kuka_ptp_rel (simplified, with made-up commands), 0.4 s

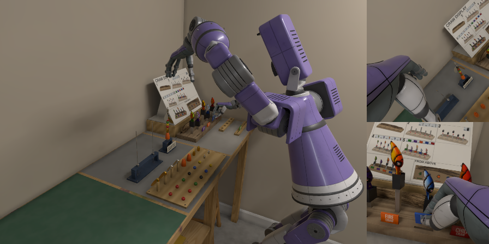R joints 87 47 -70 54 135 -33 -38, 686 -269 68, 21 55 -81, 92 16 35, 0, tips 16 40 124, 16 54 126, 7 44 65, -10 42 58. L joints 23 126 36 101 116 -77 31, 433 299 463, 0 0 -100, -100 0 0, 96, tips 15 12 123, 21 -106 124, 4 -106 125, -13 -107 122. Torso joints 444. Base. Camera -340 1065 711, 65 -66 -38, -70 -71 3

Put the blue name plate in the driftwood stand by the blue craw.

R: PTP_REL {A1 0.15, A2 -0.17, A3 -0.71, A4 -0.05, A5 -0.97, A6 0.46, A7 0.32}
R: GRIP(0.2)
